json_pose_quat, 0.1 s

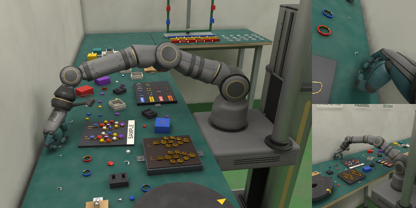R 654 148 1, 0 0 -100, 58 82 0, 10, tips 14 24 90, 15 55 92, 6 37 62. Base. Camera 447 901 504, -11 -89 -45, -99 12 0
{"arm": {"position": [0.654, 0.148, 0.001], "rotation": [0.002, -0.302, -0.953, 0.001], "gripper": 0.010, "thumb": [0.014, 0.024, 0.090], "index": [0.015, 0.055, 0.092], "middle": [0.006, 0.037, 0.062]}, "base": [0.000, 0.000, 0.000]}

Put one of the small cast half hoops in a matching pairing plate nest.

{"arm": {"position": [0.655, 0.149, -0.006], "gripper": 0.009}}
